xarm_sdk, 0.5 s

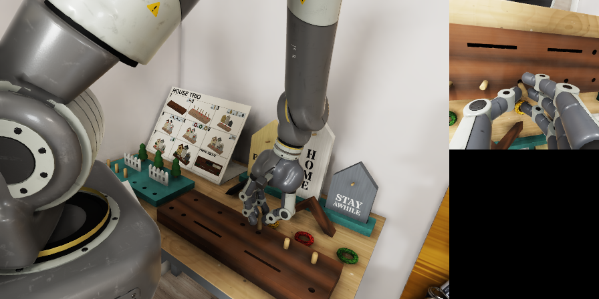R 493 61 96, -5 18 -98, -24 95 19, 7, tips 0 -16 175, 30 5 176, 0 15 179, -30 5 176. Base. Camera 41 -315 492, 60 71 -38, 78 -62 8
arm.set_servo_cartesian([493.5, 60.6, 96.1, 169.0, 0.0, -165.6])
arm.set_gripper_position(40)
arm.move_thumb(0.0, -15.6, 175.1)
arm.move_index(30.3, 4.6, 176.4)
arm.move_middle(0.0, 14.8, 179.2)
arm.move_ring(-30.3, 4.6, 176.4)
base.move(0.0, 0.0, 0.0)

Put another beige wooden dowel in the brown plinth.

arm.set_servo_cartesian([492.9, 59.3, 88.8, 166.0, 1.3, -166.5])
arm.set_gripper_position(0)
arm.move_thumb(0.0, -8.3, 172.8)
arm.move_index(30.3, 4.5, 176.4)
arm.move_middle(0.0, 4.0, 175.2)
arm.move_ring(-30.3, 4.5, 176.4)
base.move(-0.1, 0.0, 0.0)
